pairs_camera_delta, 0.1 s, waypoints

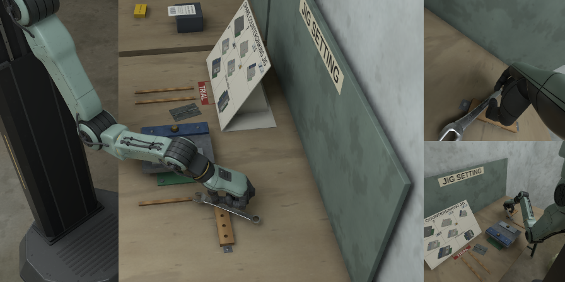R 59 180 1502, 7 72 69, 100 -4 -6, 11, tips 22 35 129, 24 78 131, 8 52 89, -14 49 80. Base. Camera 1223, 0 -72 -70

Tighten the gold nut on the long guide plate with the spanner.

position x=+6 y=+1 z=-1 rotation rx=+0.7 ry=-16.2 rz=-15.9 grip=-1 thumb thumb_x=+0 thumb_y=+0 thumb_z=+0 index index_x=+0 index_y=+0 index_z=+0 middle middle_x=+0 middle_y=+0 middle_z=-1 ring ring_x=+0 ring_y=+0 ring_z=-1 | base forward=-1 left=+0 turn_left=+0.0
